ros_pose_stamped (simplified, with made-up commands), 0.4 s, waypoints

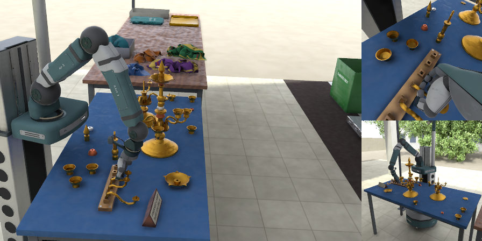R 401 -77 48, -11 -56 -82, -35 80 -49, 0, tips 18 36 105, 20 53 108, 6 44 71. Base. Camera 1007 -1254 931, -26 87 -42, 95 31 4
pose: {position: {x: 0.4011, y: -0.0768, z: 0.0483}, orientation: {x: 0.154, y: -0.942, z: 0.278, w: 0.106}}
gripper: {position: 0.0000}
thumb: {thumb_x: 0.0179, thumb_y: 0.0355, thumb_z: 0.1053}
index: {index_x: 0.0196, index_y: 0.0530, index_z: 0.1075}
middle: {middle_x: 0.0064, middle_y: 0.0436, middle_z: 0.0710}
base: {forward: 0.0000, left: 0.0000, turn_left: 0.000}

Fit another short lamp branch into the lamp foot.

pose: {position: {x: 0.4008, y: -0.0773, z: 0.0568}, orientation: {x: 0.155, y: -0.942, z: 0.279, w: 0.106}}
thumb: {thumb_x: 0.0199, thumb_y: 0.0496, thumb_z: 0.0983}
index: {index_x: 0.0224, index_y: 0.0388, index_z: 0.0975}
middle: {middle_x: 0.0065, middle_y: 0.0437, middle_z: 0.0660}
